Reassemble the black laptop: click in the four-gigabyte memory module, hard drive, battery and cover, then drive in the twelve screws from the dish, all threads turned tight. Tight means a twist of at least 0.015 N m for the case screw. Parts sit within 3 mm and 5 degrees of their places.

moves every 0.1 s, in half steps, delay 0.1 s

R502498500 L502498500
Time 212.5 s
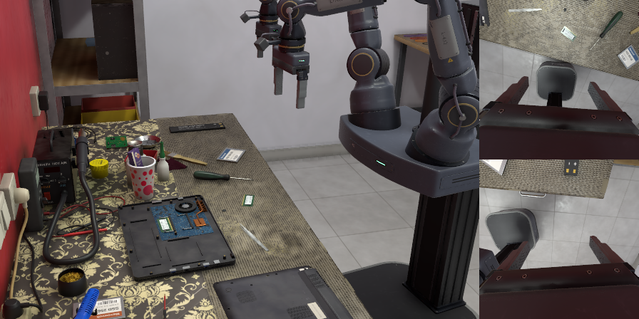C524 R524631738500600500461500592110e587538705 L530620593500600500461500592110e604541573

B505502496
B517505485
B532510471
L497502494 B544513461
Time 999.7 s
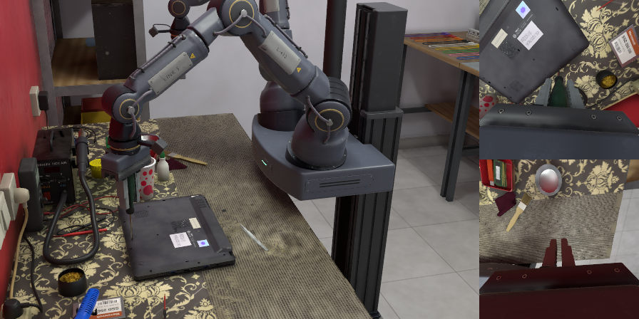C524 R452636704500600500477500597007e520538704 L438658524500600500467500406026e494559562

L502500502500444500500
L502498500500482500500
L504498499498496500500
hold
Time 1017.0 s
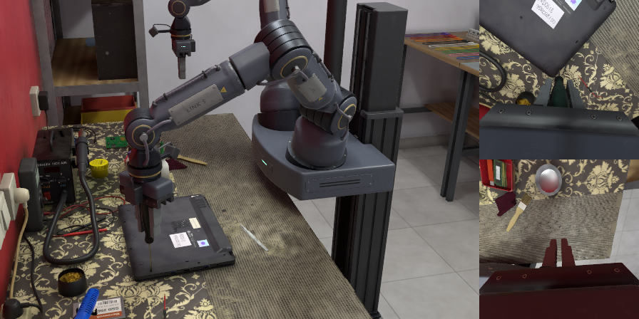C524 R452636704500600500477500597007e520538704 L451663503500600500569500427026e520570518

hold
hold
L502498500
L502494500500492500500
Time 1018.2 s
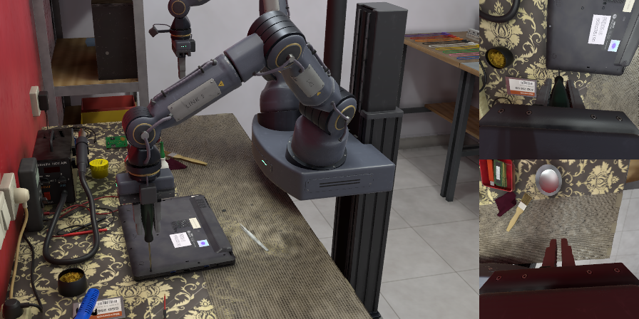C524 R452636704500600500477500597007e520538704 L451662503500600500592500539026e516566523

L500498500500388500500
L500498500500386500500
L500498500500390500500
L500498498500390500500
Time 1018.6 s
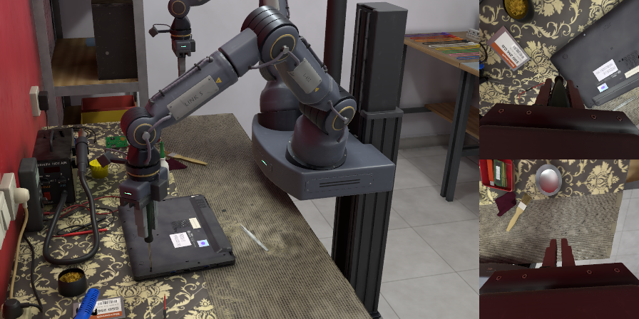C524 R452636704500600500477500597007e520538704 L450662503500600500523500597026e512563528

L502498498500388500500
L502498500500388500500
L502498500500388500500
L502498500500388500500
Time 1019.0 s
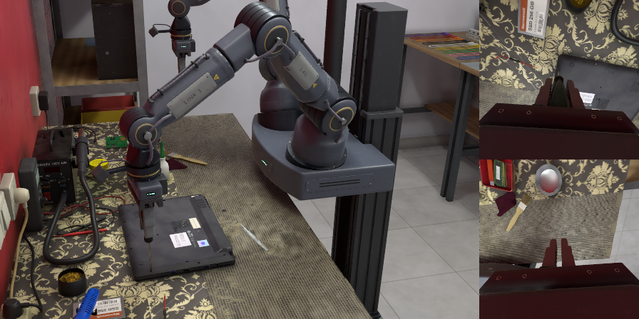C524 R452636704500600500477500597007e520538704 L450662502500600500443500582026e509562533

L504498499500392500500
L504498499500388500500
L504498499500390500500
L504498499498390500500
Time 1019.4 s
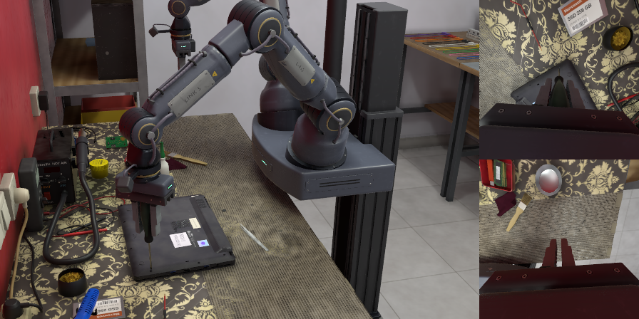C524 R452636704500600500477500597007e520538704 L451662502500600501401500514026e506561538

L504498499498388500500
L502498502500388500500
L504500501500388500500
L504498501500390500500
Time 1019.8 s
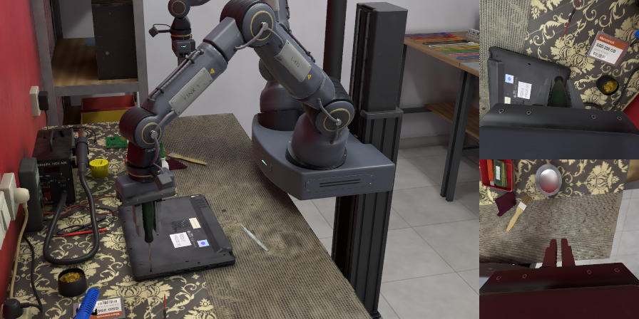C524 R452636704500600500477500597007e520538704 L451662502500600500423500436026e502560544

L502498502500390500500
L503498504500388500500
L503498504500390500500
L502500502500398500500
